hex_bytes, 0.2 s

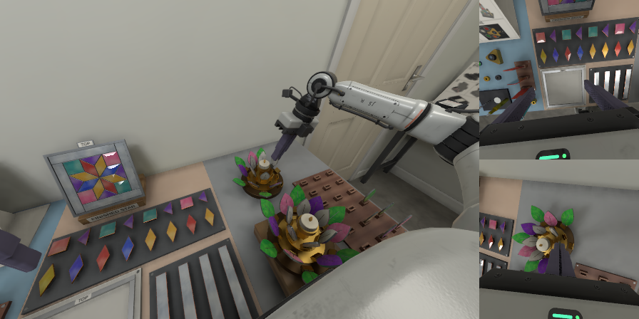R 133 372 443, -31 95 3, 85 26 45, 2. L -366 259 47, 0 100 0, 90 0 45, 128. Base. Camera 478, 0 66 75, 100 0 0

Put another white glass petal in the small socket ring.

7F47FF8398067F87E6FFF800800800800800800000800800800
